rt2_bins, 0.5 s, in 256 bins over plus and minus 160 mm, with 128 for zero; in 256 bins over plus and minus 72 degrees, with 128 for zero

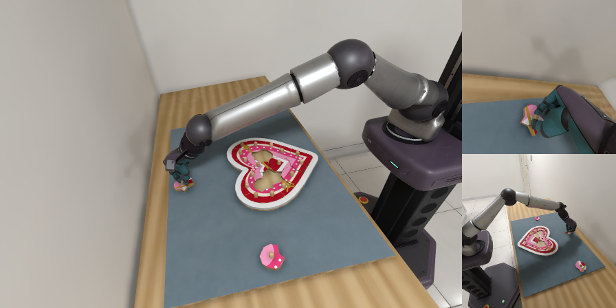R 787 -32 34, 0 0 -100, 77 -64 0, 2, tips 15 33 125, 16 57 126, 7 44 74, -10 40 66, -21 39 59. Base. Camera 673 514 561, -7 -76 -64, -98 18 -11

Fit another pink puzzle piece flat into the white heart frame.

0 110 131 158 127 127 142 255 128 131 127 128 125 128 128 128 124 128 128 124 129 128 125 128 128 128
